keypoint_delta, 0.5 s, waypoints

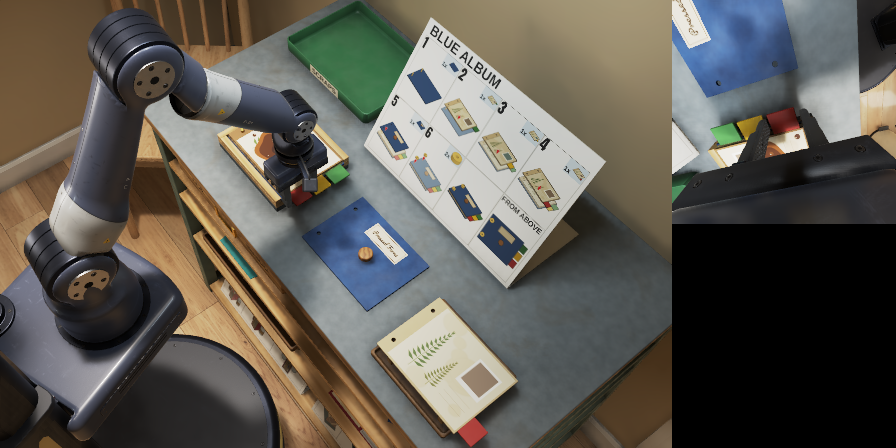R -80 1146 796, 1 100 0, -80 1 -61, 46. Base. Camera 1196, -1 84 53, 100 1 0

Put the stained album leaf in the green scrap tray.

R500499500471501478528500522 B500500500
